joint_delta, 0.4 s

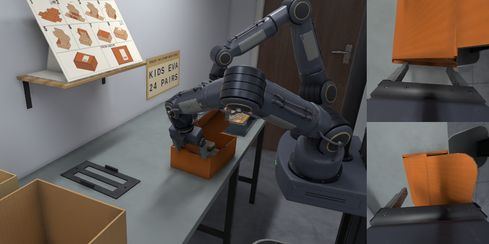R joints -50 38 -23 96 -8 56 137, 435 -4 206, 7 -2 -100, -97 22 -7, 110. L joints 35 52 48 96 -39 57 -75, 473 143 98, -9 -40 -91, -97 22 0, 100. Torso joints 492. Base. Camera 184 1115 613, 29 -88 -37, -94 -33 3

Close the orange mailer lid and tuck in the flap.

R370523398611378304648500 L494507490503490489509501 T498 B500500500
